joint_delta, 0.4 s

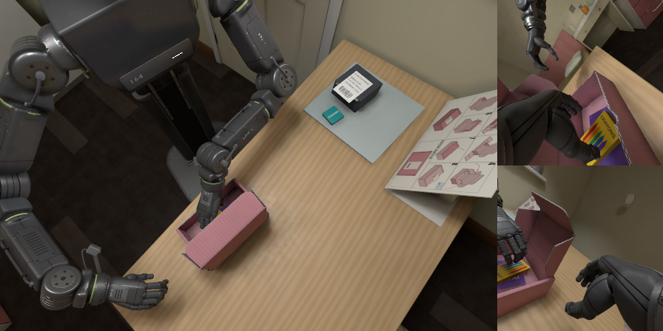R joints 20 59 -24 90 104 -49 -38, 523 -306 949, 6 38 -92, 78 56 28, 36, tips 13 15 105, 17 64 105, 3 63 105, -10 64 102, -23 66 92. L joints 38 14 -72 100 19 -58 10, 446 -104 871, 27 3 -96, -43 90 -9, 63, tips 13 -2 104, 18 -77 105, 3 -77 105, -10 -77 102, -23 -78 90. Torso joints 794. Base. Camera 665 -51 1669, -34 14 -93, 57 82 -8

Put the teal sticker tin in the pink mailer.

R500500500500500500500501t501501500i500500500r500500500l500500500 L368669557729362530595513t500507500i500494500m500494500r500493500l499495498 B500500500
